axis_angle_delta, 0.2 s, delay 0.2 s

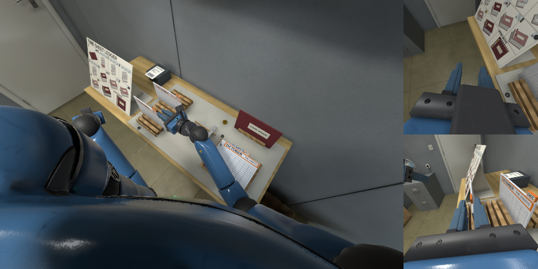R 460 321 186, 37 91 -17, 93 -37 0, 17. L 350 601 203, 47 67 -58, 70 -68 -21, 36. Base. Head 17 60. Camera 95 20 741, 48 14 -86, 29 -96 0

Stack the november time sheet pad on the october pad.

right position: 0.7 1.6 -3.7; rotation: -0.80 -0.56 -0.23 0.1
left position: 0.0 0.0 0.0
base: 0.0 0.0 0.0
